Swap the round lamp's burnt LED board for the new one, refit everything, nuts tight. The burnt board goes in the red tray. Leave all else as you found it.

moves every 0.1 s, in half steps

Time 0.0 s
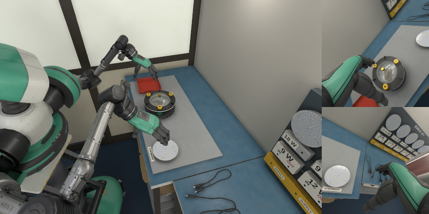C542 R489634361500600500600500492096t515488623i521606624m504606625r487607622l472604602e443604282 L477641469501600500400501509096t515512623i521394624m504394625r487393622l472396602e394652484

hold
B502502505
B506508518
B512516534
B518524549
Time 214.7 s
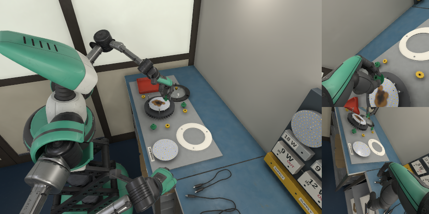C542 R496662324500600499550500587029t516516607i516578607m506543574r490540566l478539559e412631270 L508663456499600500403499474006t515465624i525446625m506443626r490457556l478458551e419605510

L591502431e593482427
L572508445e570498444
L549514464
L529518482
L514518492
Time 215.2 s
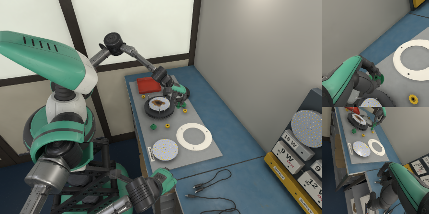C542 R496662324500600499550500587029t516516607i516578607m506543574r490540566l478539559e412631270 L523667445500600500403500474006t515465624i525446625m506443626r490457556l478458551e436604496

L506518497
L504522498
L504522498
L503522499
L500520500
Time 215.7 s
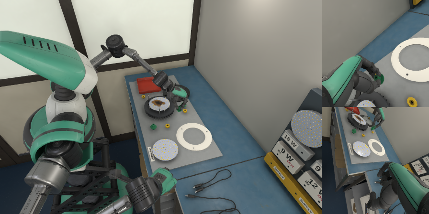C542 R496662324500600500550500587029t516516607i516578607m506543574r490540566l478539559e412631270 L524672444500600500403500474006t515465624i525446625m506443626r490457556l478458551e439606495

L499520502
L499520502
L500522500
L498522499e506502494
L500522500
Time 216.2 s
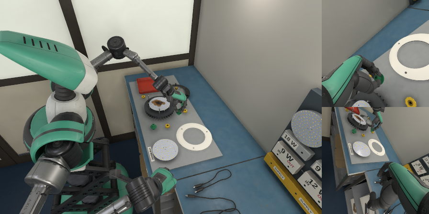C542 R496662324500600500550500587029t516516607i516578607m506543574r490540566l478539559e412631270 L524679444500600500403500474006t515465624i525446625m506443626r490457556l478458551e440608495

L500520500
L500522500
L500520500
L500522500
L498522499
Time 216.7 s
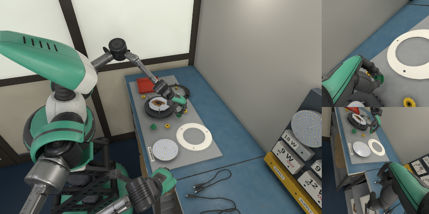C542 R496662324500600500550500587029t516516607i516578607m506543574r490540566l478539559e412631270 L524685444500600500403500474006t515465624i525446625m506443626r490457556l478458551e441611495

L498522499
L500520500
L499520502
L499514502
hold
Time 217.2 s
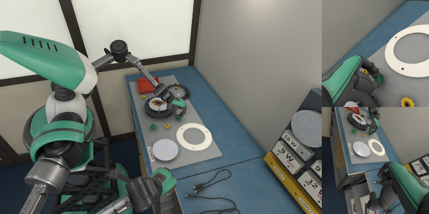C542 R496662324500600500550500587029t516516607i516578607m506543574r490540566l478539559e412631270 L524689444500600500403500474006t515465624i525446625m506443626r490457556l478458551e442613495

hold
Lt501490497i498506498m500505498
Lt501496499i499502499m500502499
Lt500501500i500499500m500499500
Lt500501500i500499500
Lt500501500i500498500m500498500
